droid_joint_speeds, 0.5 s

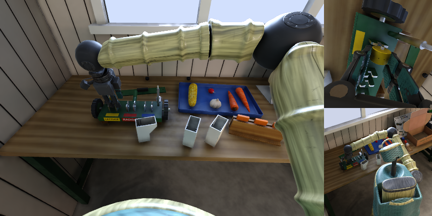R joints 114 -11 88 98 94 80 -2, 498 401 108, 29 11 -95, 89 34 31, 35. Torso joints 420. Base. Camera 128 32 495, 69 28 -67, 38 -93 0

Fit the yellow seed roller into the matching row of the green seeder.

[-0.02, -0.01, -0.03, 0.02, -0.03, -0.03, 0.02, 0.76, 0.000, 0.000, 0.000, 0.000]
